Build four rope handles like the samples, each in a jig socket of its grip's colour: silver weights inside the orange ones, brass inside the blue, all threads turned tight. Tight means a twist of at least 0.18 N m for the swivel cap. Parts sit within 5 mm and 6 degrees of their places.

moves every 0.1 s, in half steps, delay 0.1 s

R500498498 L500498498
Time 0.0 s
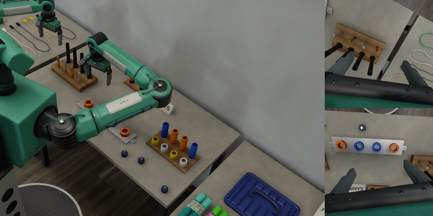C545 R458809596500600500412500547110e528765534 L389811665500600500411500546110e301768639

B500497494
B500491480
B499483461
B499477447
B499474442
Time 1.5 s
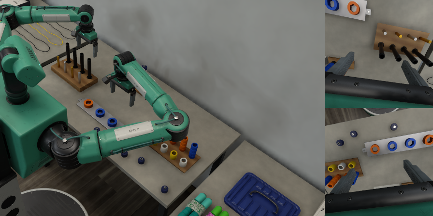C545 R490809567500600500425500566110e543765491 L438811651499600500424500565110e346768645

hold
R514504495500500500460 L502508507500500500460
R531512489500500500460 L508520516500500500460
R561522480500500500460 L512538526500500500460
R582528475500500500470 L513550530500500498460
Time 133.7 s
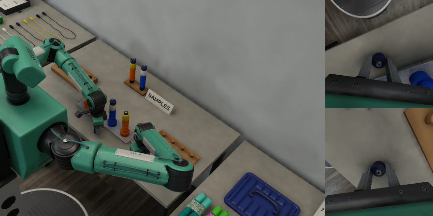C545 R519869525500600501592499539030e546776444 L461869566500600500472500596031e398800633

R498474501500498500500 L498464501500498500500
R496456501 L498442501500492500500
R494442507500486500500 L496424507500474500500
R488434516498466500500 L499414514500450500500
R483432527498440500500 L498412524500430500500e484456515
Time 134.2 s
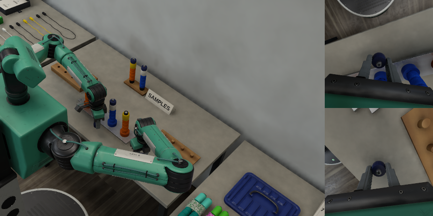C545 R518857527500600501587500550030e545772442 L461854568500600500455500589031e397793635

R477434534500416500500 L498416533500418500500
R476438539500400500500e504464542 L499418539500412500500
R473440543500392500500e504466552 L498420543500410500500
R470444548500388500500e502464560 L498422551500410500500
R467448550500388500500 L499430555500410500500
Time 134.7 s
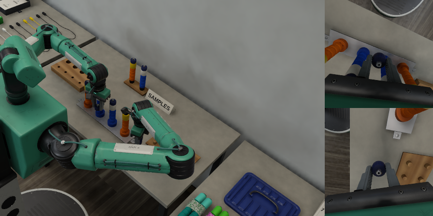C545 R512842537500600501517500598030e546764453 L461833578500600500405500532031e391782638

R469450550500388500500 L499440562500410500500
R469452552500386500500 L501452564500412498500
R467456552500388500500e496478565 L499472555500426498500
R466456555500388500500e493476568 L498488541500444500500
R466458555500388500500e492480568 L498500524500468500500
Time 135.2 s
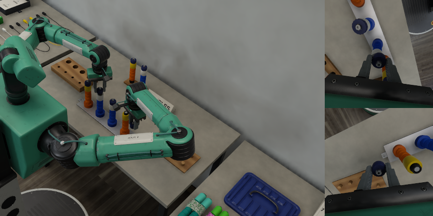C545 R504830551500600500426500567030e545758469 L461823593500600500407500464031e383777641

R466460555500388500500e492490568 L498502510500486500500
R469466552502394499500e491494560
R470474546502400499500e490496557
R477486535502420500500e491502545 L499498498
R484496523500446500500
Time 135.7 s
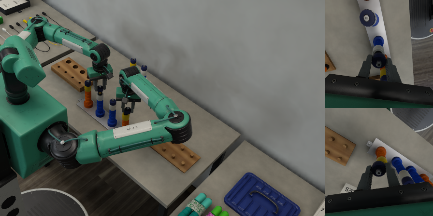C545 R496822564500600500401500484030e543755484 L461823594500600500409500458031e382777641

R491502512500470500500
hold
hold
R499498498
hold
hold
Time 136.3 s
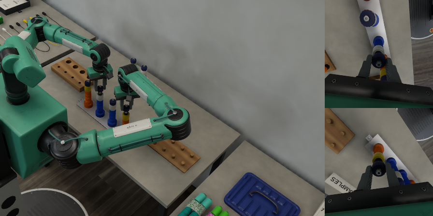C545 R495823566500600500404500471030e543756486 L461823594500600500409500458031e382778641

hold
R499500498 L499500498
hold
hold
R499498498
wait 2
L498502500
L498506501
R499506498 L497510503
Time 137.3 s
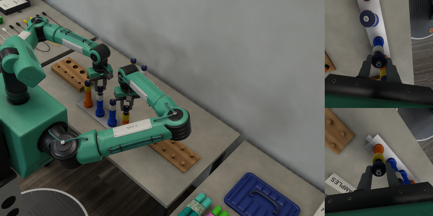C545 R495823565500600500404500471030e543756485 L461824594500600500409500458031e382778641

R499514498502498499500 L497510503500500498500
R499518498 L498514501
R498516500 L498516500e500506500
R498514500 L498514500e502502499
R498512500 L498512500
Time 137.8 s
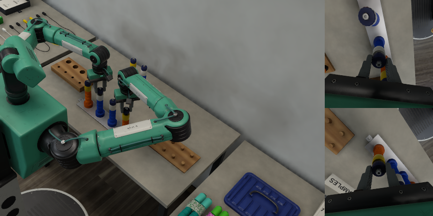C545 R496827565501600501404501471030e543758486 L461827595501600500409500458031e382779642

R499510498 L498510500
R498504500500508500500 L499504498500508500500
R498506500500546500500 L499506498502546500500
R500506500500588500500e497490505 L498506500502588500500
R500506498500612502500 L498506500500612500500
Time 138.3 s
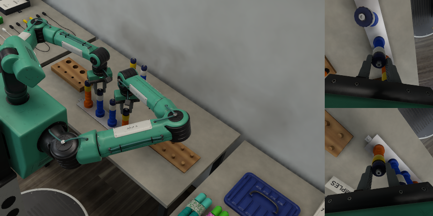C545 R495828565501600501400501491030e543758486 L461829594500600501403501478031e382780642

R499506498501618502500 L498506500500618500500
R499506498500616500500e497490503 L498506500502616500500e502502500
R498506500500618502500 L498506500502618500500
R498506500500618502500e495486505 L498506500502618500500
R498506500500618500500 L498506500501618502500
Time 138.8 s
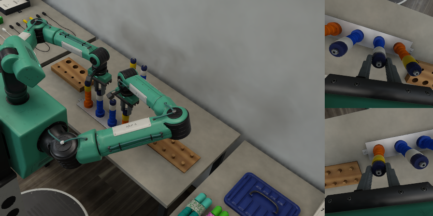C545 R496828565501600501441499581030e542754486 L461829595501600500431501572031e381781642

R499506498500618500500 L498506500501618502500
R499506498501616502500e495488503 L498506500502616500500e502502499
R499506498501616502500 L498506500502616500500
R496506499500618502500 L498506500502618500500
R496504499500618502500e495486505 L498504500502618500500
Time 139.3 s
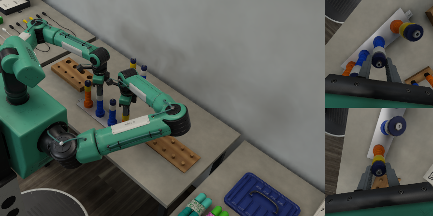C545 R496828565501600501540498592030e541750486 L461829594501600500527500596031e382781642

R498504500500618502500 L498504501502618500500
R499504498500618502500e493482504 L498504501502618500500e502500500
R497504497500618500500 L498504500502618500500
R496504499500616500500e489478510 L498504500502618499500
R496502499500616502500 L498502500502616499500
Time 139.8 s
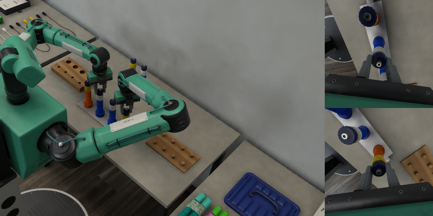C545 R496828565501600501599499512030e539745487 L461829594500600500597500526031e382781642

R498502500500618502500 L498502500502616500500
R497502497501618502500e488478505 L500502500502618500500e502500500
R497502497501618502500 L500502500502618499500
R496502499500610502510 L498502500502610499510
R496502499500570502509 L498500500500572498508
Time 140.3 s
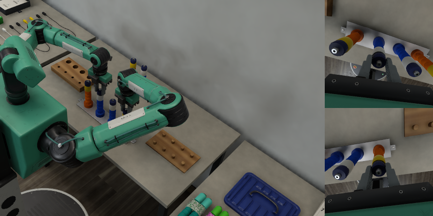C545 R496829565501600501561501421034e536739488 L461829594500600500572500430031e382782642

R498500500500528500500 L498500500500530500500
R499498498500506500500
R499496498500494500500 L499498498500494500500
R499498498500458500500 L499498498500458498500
R498500500500418500500e508518500 L498498500500418500500e500496500
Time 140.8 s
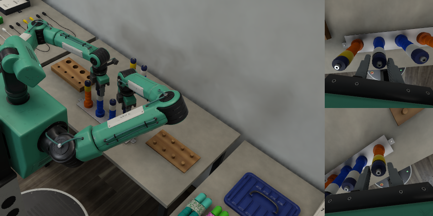C545 R496829565501600501547501412039e536739488 L461829595500600500558500419039e382782642

R498500500500398500500 L498498500498398500500
R498498500500394498500 L500498500498394500500
R499498498500394498500e511522499 L498500500500394500500
R498498500500394500500 L499500498500394500500
R500498500500394500500 L499498498500392500500e502494500
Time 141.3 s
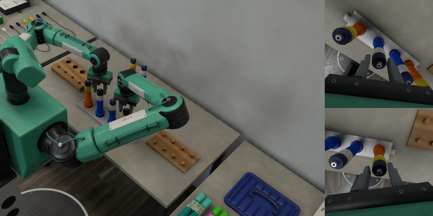C545 R496829565501600501598499482039e539744487 L461829595500600500600500495039e382782642

R499500498500394500500 L499498498500392500500
R499498498500392498500e506518499 L498498500500394500500
R499498498500392498500 L498500500498394500500
R498498500500394498500 L498498500499394498500
R498500500500394500500e506518501 L498498500500392500500e500498500
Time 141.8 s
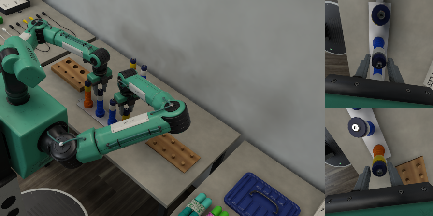C545 R496829565501600501571498570039e541750486 L461829595500600500562500579039e382781642

R498500500500394500500 L499498498500394500500
R498498500500394500500 L499498498498394500500
R499498498499394498500e506516501 L498500500498394500500
R498498500499392498500 L498500500498392500500
R498498500500394498500 L498498500500392500500e502496500
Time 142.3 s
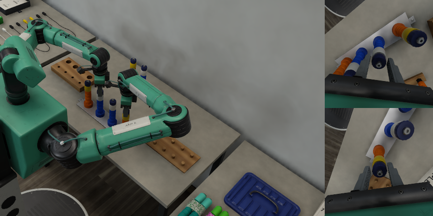C545 R496829565501600501485499599039e542754486 L461829595500600500471500596039e382781642

R499500498500394500500 L497498497500394500500
R499498498500394500500e501512502 L499498498500394500500
R498498500499394498500 L498500500499394498500
R498498500500394498500 L498498500499394498500e500498502
R498498500500400500500 L498498500498400500500
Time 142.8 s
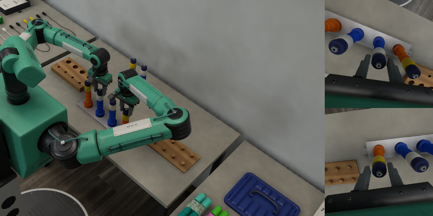C545 R496829565501600501410500544039e543757486 L461829595501600500405501532039e381781642

R499498498500436500500 L499498498500436500500
hold
hold
R498500500500500500485 L498498500500500500486
hold
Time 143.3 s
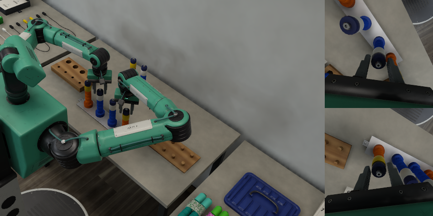C545 R496829565500600501400500508036e543758486 L461829595500600500400500494038e382780642

hold
hold
R498500500500500500492 L498498500500500500493
hold
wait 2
R499500498500544500500 L498498500500544500500
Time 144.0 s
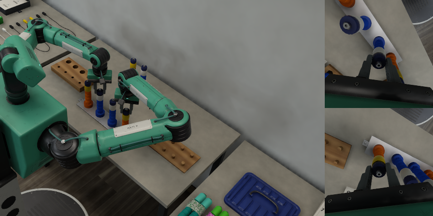C545 R496829565500600501400500508031e543758486 L461829595500600500400500494030e382780642

R499500498500588500500e495488505 L498498500500588500500
R498500500500608500500 L499498498502608500500e502500500
R498500500500610500500 L499498498502610500500
R498500500500610500500 L498498500502610500500
R499500498500610500500e495486505 L498498500500610500500e500500500
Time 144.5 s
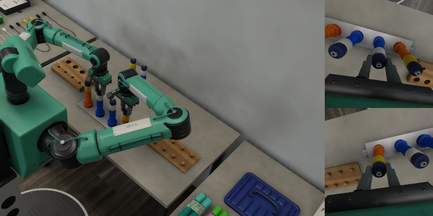C545 R496829565501600501443499582031e543755486 L461829595500600500433500574030e382781642

R499500498500608500500 L498498500502608500500
R499500498500608502500 L498498500502608500500
R498500500500610502500e495486505 L498498500502610500500
R498500500500610502500 L498498500502610500500
R496500499500610500500 L498498500502610500500e502496500
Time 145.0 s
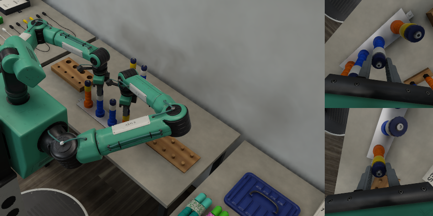C545 R496829565500600501536499593031e541751487 L461829595501600500523500597030e382782642

R497500497500610500500 L498498500502610500500
R497500497502610500500e493482504 L498498500502610500500
R499500498501610502500 L498498500502610499500
R498500500500608502500 L498498500502610499500
R496500499500610502500e492482508 L498498500502610499500
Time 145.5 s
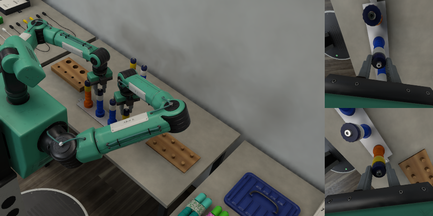C545 R496829565501600501598499521031e540747487 L461830595500600500594500534030e382782642

R496500499500608502500 L498498500502608499500
R497500497500610502500 L498498500502608499500
R497500497501608502500e491484504 L498498500502608499500e502496500
R496500499501608502500 L499498498502610500500
R496500499500608502500e487478509 L499498498502610500500
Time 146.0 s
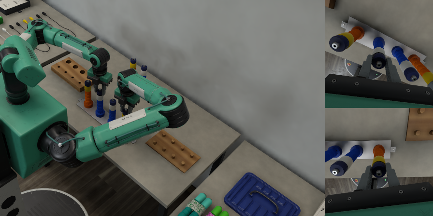C545 R496829565501600501573500431031e537741488 L461830595500600500581500442030e382781642

R496500499500610502500 L498498500502610500500
R496500499500610502500 L498498500500608500500
R496500499500610502500e485476509 L498498500500610500500
R496500499500608500500 L498498500502610500500
R498500500500602500510 L498498500502602500510e500498500
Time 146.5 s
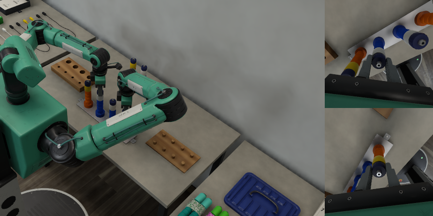C545 R496829565501600501483501401031e533734489 L461830594500600500497500400030e382782642

R499500498500566500508 L498498500500566500509
R499500498500526500500
R498498500 L498498500500504500500
R498498500500492500500 L498498500502492500500
R498498500500454500500 L498498500500456500500
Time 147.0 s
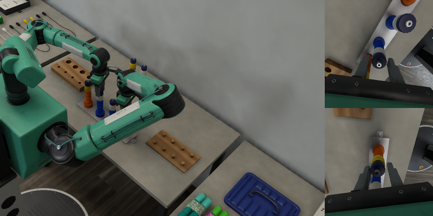C545 R496829565501600501457501410039e532732490 L461830595500600500469500405039e382782642

R500498498500414500500e517524498 L499498498500414498500
R500498498500392500500 L499498498500392498500
R499498498500390498500 L499498498500388500500
R498498500500388498500 L499500498498388500500e502498500
R498498500500386500500e513526499 L498500500498386500500
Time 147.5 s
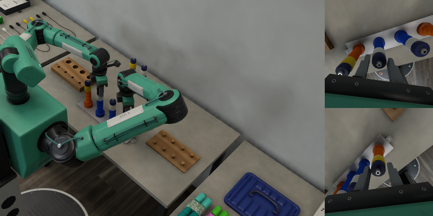C545 R496829565501600501543501410039e536739488 L461830594500600500555500417039e382782642

R500498498500388500500 L498498500498390500500
R498498500500388498500 L498496500500388500500
R499500498500388498500 L499500498500388500500
R498498500500388500500e508522500 L499498498500388500500
R499498498500390500500 L498498500498388500500
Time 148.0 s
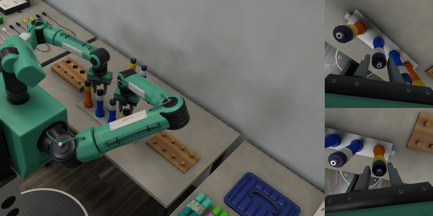C545 R496829565500600501599500489039e539745487 L461830595500600500600500502039e382781642

R498498500500390498500 L498498500498388500500
R498498500500386498500e509520498 L498500500500386500500e500498500
R498500500500386500500 L499500498500388500500
R498498500500388500500 L499498498500388500500
R499500498499388498500e506518501 L498498500498388500500
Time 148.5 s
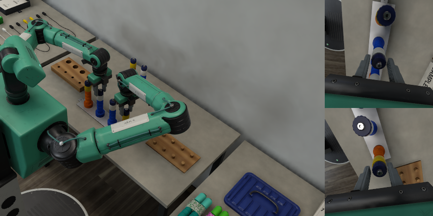C545 R496829565500600501563499578039e541751487 L461830595500600500552500585039e382781642

R500498498500388498500 L498498500498388500500e498498501
R498498500500388500500 L496498499500388500500
R498498500500390500500 L499498498500388500500
R499498498499388498500e503514503 L499498498500388498500
R499498498499386498500 L498498500499388498500e500496502
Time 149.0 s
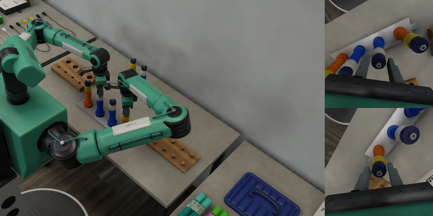C545 R496829565500600501469499595039e542755486 L461830594500600501456500590039e382781642

R498498500500386498500 L498498500498388500500
R498498500500388500500 L498498500498388500500
R498500500500388500500e504516501 L499500498500386500500
R498500500499388498500 L498498500500386500500
R499498498500396498500 L498498500498396500500e500498502
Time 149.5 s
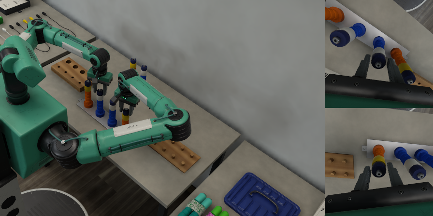C545 R496829565500600501403500524039e543758486 L461830595500600501401500510039e382781642

R499498498500432500500 L498498500499432498500
R498498500500474500500
hold
R498498500500500500486 L498498500500500500485
hold
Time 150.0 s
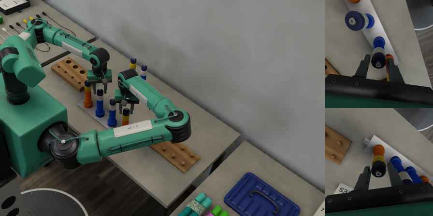C545 R496829565500600501400500494036e544759486 L461830595501600500402501480034e381780642

hold
L499498498
hold
R499498498500500498493 L499498498500500500492
hold
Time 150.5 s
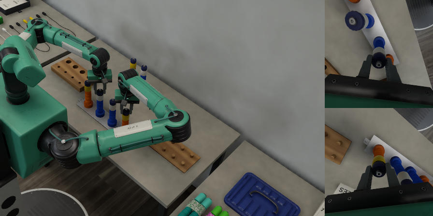C545 R496829565500600501400500494030e544759486 L461830595501600500402501480031e382780642

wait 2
R498498500
R498498500500524500500 L498498500500524500500
R498498500500568500500e497490505 L498498500500568500500
R498498500500600500500 L498498500502600500500
R498498500500612500500e494486507 L498498500502612500500
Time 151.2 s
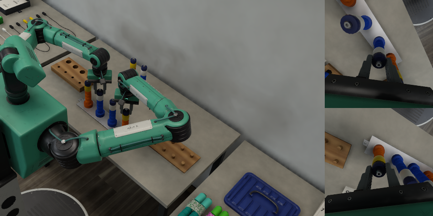C545 R496829565500600501403500524030e543758486 L461830595501600500401501511030e382781642

R499498498500612500500 L499498498502612500500
R499498498500612500500e495486505 L496498499502612500500e502498500
R499498498500612500500 L496498499502614500500
R499498498500612500500e495486505 L498498500502612500500
R498498500500614502500 L498498500502612500500
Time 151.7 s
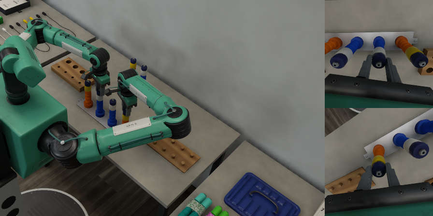C545 R496829565501600501468499595030e542754486 L461830594501600500456501590030e381781642

R496498499500612502500e495484505 L498498500504612501500
R496498499500612500500 L498498500504612501500
R499498498500612500500 L498498500502612500500e502494500
R499498498502614500500e496488501 L498498500502614500500
R499498498502612500500 L498498500502614499500
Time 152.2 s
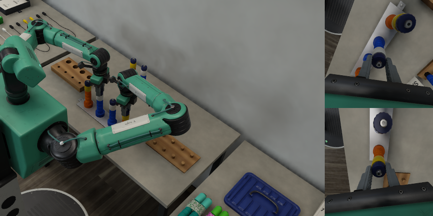C545 R496829565500600501563499578030e541750486 L461830594500600499552500586030e382781642

R496498499500612500500e492480508 L498498500502614499500
R498498500500614502500 L498498500502612499500
R496498499500612502500e490478506 L498498500502612499500
R497498497500612502500 L498498500502612499500
R497498497500614502500 L498498500502614499500
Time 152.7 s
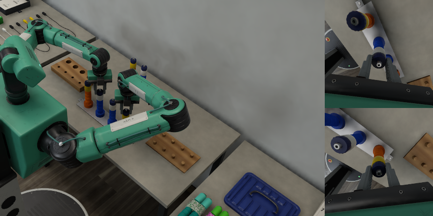C545 R496829565501600501599499488030e539744487 L461830594500600500600500502030e382782642

R496498499500614502500e490480508 L498498500502614499500
R496500499500612502500 L498498500502612500500
R496500499500612502500 L498498500502612500500e502496500
R496500499500612502500e488478507 L498498500502612500500
R498500500500614500500 L498498500502614500500
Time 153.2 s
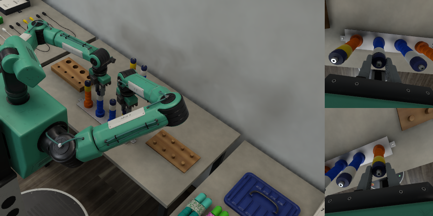C545 R496829565501600501543501410030e536739488 L461830594500600500555500416030e382781642

R498500500500614500500 L498498500500614500500
R499500498500612500500 L498498500500612500500
R499500498500588500510e485478509 L498498500502588500510
R499500498500546500509 L498498500502546500509
hold
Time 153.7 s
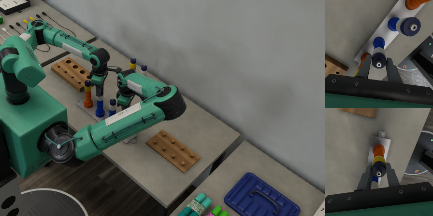C545 R496830565501600501456501410040e532733490 L461830595500600500469501405040e382782642

hold
R498496500500476500500 L499498498500476500500
R498496500500432500500e506510499 L499498498500434500500e500496500
R498498500500400500500e517530498 L499498498498400500500
R499498498500390498500 L498498500499388498500
